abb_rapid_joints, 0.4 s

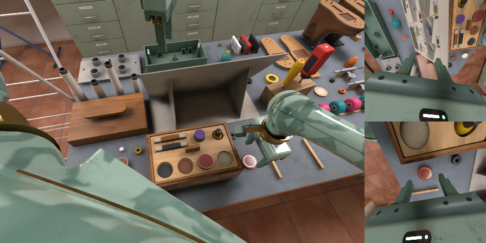R joints 72 20 -88 101 101 -107 -20, 410 -43 80, 0 0 -100, 71 70 0, 65. L joints 133 53 -124 105 141 -99 4, 458 295 306, -1 0 -100, -94 -34 1, 52. Torso joints 352. Base. Head 32 57. Camera 121 36 575, 46 28 -84, 52 -85 0
T_ROB_R: MoveAbsJ [72.0,20.3,-87.5,100.8,100.8,-106.9,-20.3], vmax, fine, tool0;
T_ROB_R: g_MoveTo 65.4;
T_ROB_L: MoveAbsJ [133.1,52.7,-123.7,104.6,141.3,-99.3,4.4], vmax, fine, tool0;
T_ROB_L: g_MoveTo 51.5;
Set_torso [352.1];
Set_base [0.0,0.0,0.0];
Set_head [31.5,57.3];

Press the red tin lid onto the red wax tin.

T_ROB_R: MoveAbsJ [67.3,19.9,-88.0,96.7,94.1,-103.0,-25.0], vmax, fine, tool0;
